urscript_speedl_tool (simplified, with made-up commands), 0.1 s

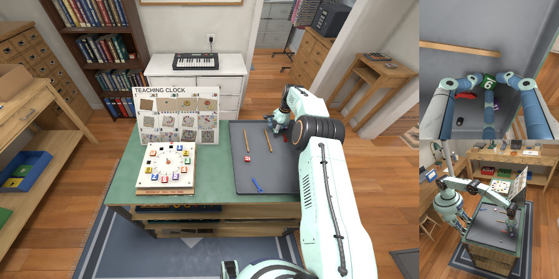R 374 675 644, 2 100 7, 35 -7 93, 29, tips 0 -22 146, 20 11 147, -20 12 147. Base. Head 0 50. Camera 702, 0 77 64, 100 0 0

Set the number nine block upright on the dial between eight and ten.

speedl(in_tool([0.000, 0.000, 0.000, 0.00, 0.00, 0.00]), a=5)
rq_move(207)
set_thumb([0.000, 0.012, 0.005])
set_index([0.016, 0.014, 0.002])
set_middle([-0.021, 0.012, 0.002])
set_base([0.000, 0.000, 0.00])
set_head([0.00, 0.00])
